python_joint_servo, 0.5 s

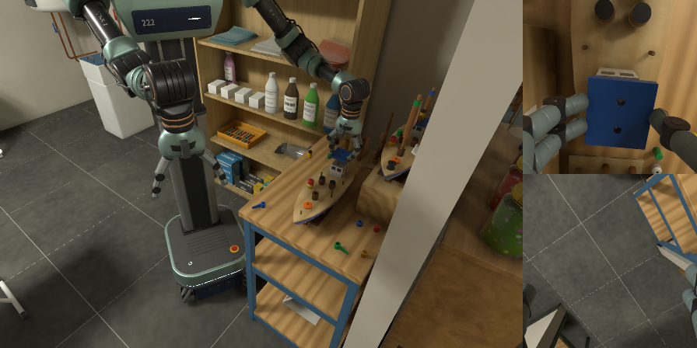R joints 46 -18 63 -13 -110 -82, 615 -88 353, 0 0 -100, 0 100 0, 126, tips 0 -75 146, 12 74 147, -12 74 147. L joints 2 38 83 38 -85 28, 424 483 169, 2 1 -100, -85 -53 -2, 53, tips 0 43 145, 12 -26 146, -12 -27 146. Torso joints 931. Base. Camera 1148 -138 785, -73 30 -62, 38 92 0
right.servo_j([0.797, -0.308, 1.106, -0.228, -1.919, -1.426])
right.gripper.move(0.126)
right.move_thumb(0.000, -0.075, 0.146)
right.move_index(0.012, 0.074, 0.147)
right.move_middle(-0.012, 0.074, 0.147)
left.servo_j([0.029, 0.672, 1.446, 0.666, -1.483, 0.480])
left.gripper.move(0.053)
left.move_thumb(0.000, 0.043, 0.145)
left.move_index(0.012, -0.026, 0.146)
left.move_middle(-0.012, -0.027, 0.146)
torso.move(0.931)
base.move(0.000, 0.000, 0.000)

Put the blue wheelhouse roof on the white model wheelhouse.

right.servo_j([0.798, -0.308, 1.105, -0.228, -1.918, -1.426])
left.servo_j([0.054, 0.622, 1.356, 0.621, -1.428, 0.441])
left.gripper.move(0.038)
left.move_thumb(0.000, 0.026, 0.143)
left.move_index(0.012, -0.013, 0.143)
left.move_middle(-0.012, -0.014, 0.143)
